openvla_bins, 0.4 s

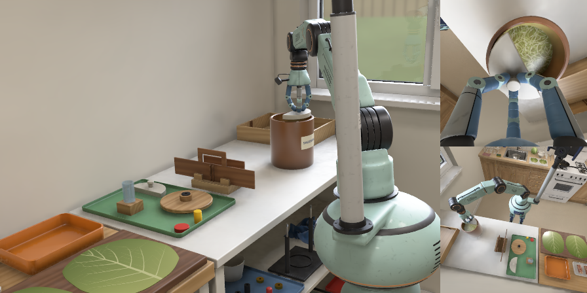R 301 -147 1983, 5 96 28, 9 -28 96, 15, tips 0 -16 146, 13 7 146, -14 8 146. Base. Camera 666, -5 -96 -29

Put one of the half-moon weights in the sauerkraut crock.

130 158 137 128 128 128 0 128 128 128 128 128 128 128 128 128 128 128 128
